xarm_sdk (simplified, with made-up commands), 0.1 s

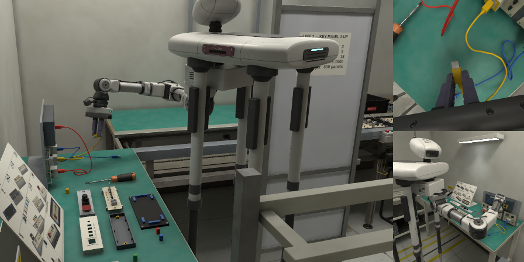R 634 253 139, -15 29 -94, 90 43 -1, 14. Base. Camera -837 1259 677, 63 -72 -28, -75 -66 3
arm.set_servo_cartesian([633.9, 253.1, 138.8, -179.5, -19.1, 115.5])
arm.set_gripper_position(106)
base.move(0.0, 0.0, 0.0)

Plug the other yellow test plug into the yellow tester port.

arm.set_servo_cartesian([655.8, 275.1, 155.8, -179.5, -19.1, 97.5])
arm.set_gripper_position(0)
base.move(0.1, 0.1, 0.0)
